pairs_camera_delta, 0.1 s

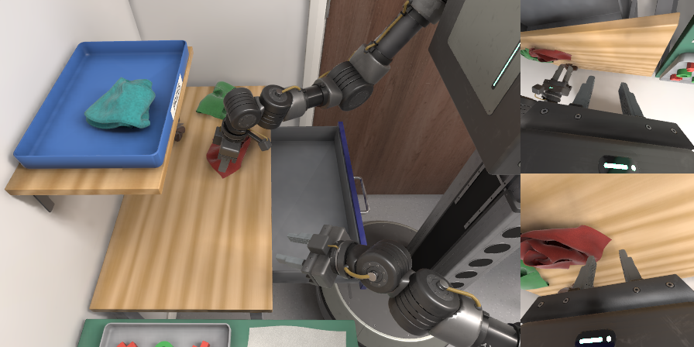R -99 -36 950, -28 54 80, -11 81 -58, 42. L 59 158 726, -73 1 69, -49 70 -52, 44. Base. Camera 1557, -2 -61 -79

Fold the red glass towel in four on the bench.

R: position x=-1 y=+10 z=+15 rotation rx=+0.0 ry=+0.6 rz=+0.8 | L: position x=+0 y=+0 z=+0 | base forward=+0 left=+0 turn_left=+0.0
